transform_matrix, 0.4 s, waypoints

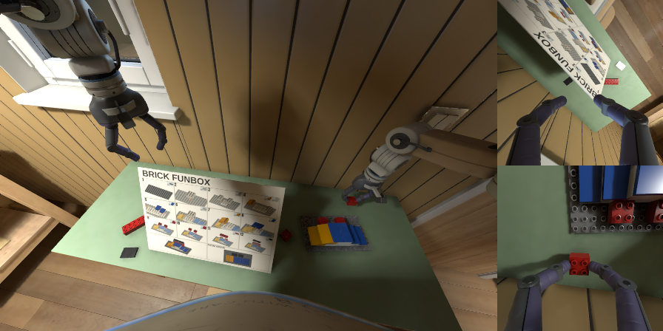R 432 -409 49, 0 0 -100, 5 100 0, 25, tips 0 -22 145, 0 19 146. L 400 250 342, 0 0 -100, -65 76 0, 42, tips 0 29 146, 0 -29 146. Base. Head 0 48. Camera 98 -1 623, 67 0 -75, 0 -100 0
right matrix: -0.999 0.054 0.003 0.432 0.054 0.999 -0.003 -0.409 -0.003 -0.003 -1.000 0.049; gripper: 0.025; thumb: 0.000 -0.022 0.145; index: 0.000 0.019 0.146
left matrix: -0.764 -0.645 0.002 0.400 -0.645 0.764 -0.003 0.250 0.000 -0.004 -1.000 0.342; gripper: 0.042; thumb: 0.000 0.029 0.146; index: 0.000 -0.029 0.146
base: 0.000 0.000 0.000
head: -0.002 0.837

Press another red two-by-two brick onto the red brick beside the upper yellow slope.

right matrix: -1.000 0.020 -0.002 0.392 0.020 1.000 -0.004 -0.343 0.002 -0.004 -1.000 0.081; gripper: 0.010; thumb: 0.000 0.002 0.135; index: 0.000 -0.015 0.128
left matrix: -0.764 -0.645 0.003 0.400 -0.645 0.764 -0.003 0.249 0.000 -0.004 -1.000 0.343; index: 0.000 -0.030 0.146
head: -0.002 0.839
